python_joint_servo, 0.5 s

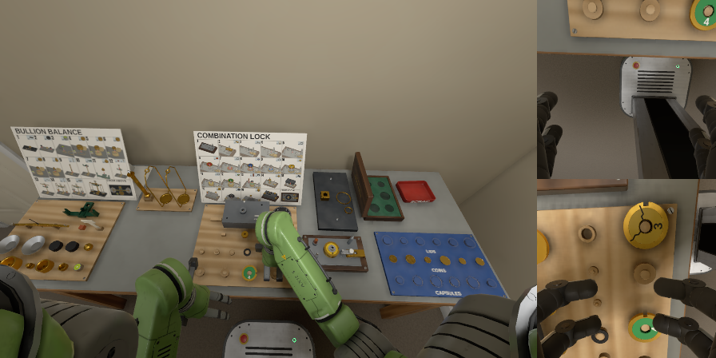R joints -37 -27 47 90 125 141 -16, 331 -9 62, 0 -1 -100, -100 3 0, 47, tips 19 -32 130, 18 31 131, -18 31 131, -18 -32 130. L joints -6 -51 22 145 114 155 -150, 188 187 121, 0 0 -100, 0 -100 0, 126, tips 18 74 147, 18 -74 147, -18 -74 147, -18 74 147. Torso joints 787. Base. Camera 105 2 797, 61 1 -79, 2 -100 0
right.servo_j([-0.650, -0.472, 0.813, 1.565, 2.181, 2.456, -0.278])
right.gripper.move(0.047)
right.move_thumb(0.019, -0.032, 0.130)
right.move_index(0.018, 0.031, 0.131)
right.move_middle(-0.018, 0.031, 0.131)
right.move_ring(-0.018, -0.032, 0.130)
left.servo_j([-0.098, -0.898, 0.382, 2.527, 1.994, 2.697, -2.620])
left.gripper.move(0.126)
left.move_thumb(0.018, 0.074, 0.147)
left.move_index(0.018, -0.074, 0.147)
left.move_middle(-0.018, -0.074, 0.147)
left.move_ring(-0.018, 0.074, 0.147)
torso.move(0.787)
base.move(0.000, 0.000, 0.000)

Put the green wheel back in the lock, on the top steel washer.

right.servo_j([-0.863, -0.297, 0.687, 1.477, 2.243, 2.386, -0.032])
right.gripper.move(0.046)
right.move_thumb(0.019, -0.031, 0.130)
right.move_middle(-0.018, 0.032, 0.131)
left.servo_j([-0.100, -0.898, 0.381, 2.527, 1.994, 2.697, -2.618])
